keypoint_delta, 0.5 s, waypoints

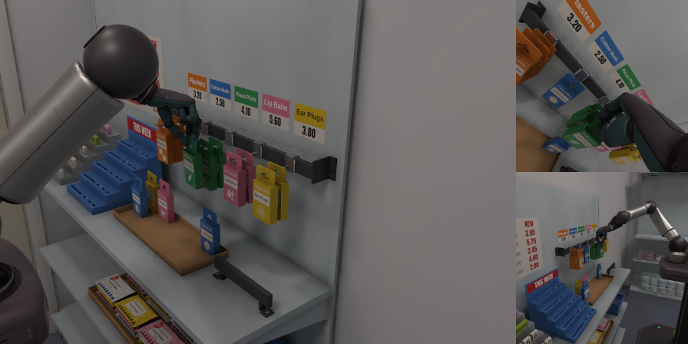R -158 345 1057, 32 94 -6, 75 -22 62, 0, tips 15 39 124, 23 53 125, 7 52 126, -10 43 56, -22 42 51. Base. Camera 642, 0 37 93, 100 -1 0

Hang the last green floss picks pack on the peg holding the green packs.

R510500509496501495494503498t501511496i500495498m499494497r500500500l501499501
